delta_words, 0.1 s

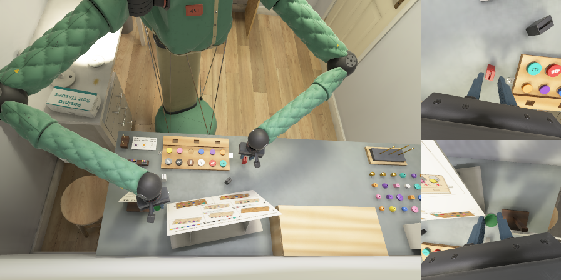R -108 985 154, 6 98 -17, -95 0 -31, 27. L 292 1074 416, 0 100 0, -99 0 12, 32. Base. Camera 1143, 10 90 42, 99 -10 0

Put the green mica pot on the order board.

R right 26 down 1 away 45 tipaway 0 close 6 L right 1 down 2 tipaway 0 B500500500
